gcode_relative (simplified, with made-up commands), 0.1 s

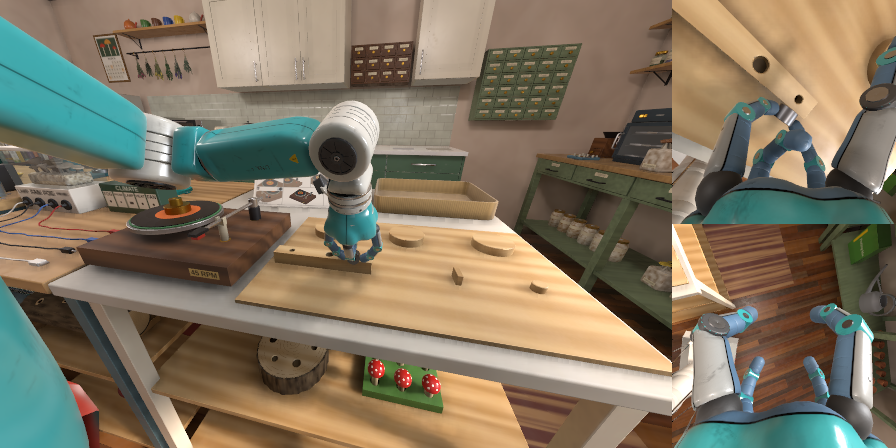R 440 -390 321, 47 -12 -87, -48 -87 -13, 76, tips 0 -45 123, 44 0 123, 0 44 123, -45 0 123. L 434 261 56, 35 17 -92, 82 42 39, 72, tips 0 103 102, 17 0 124, 0 17 79, -17 0 124. Base. Head 40 23. Camera 147 60 267, 70 59 -39, 65 -76 0

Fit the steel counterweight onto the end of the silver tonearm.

T1 G91 G1 X0.0 Y0.0 Z0.0 A0.0 B0.0 C0.0 S75.5
T2 G91 G1 X0.8 Y2.3 Z20.6 A-0.8 B-0.6 C0.0 S72.4
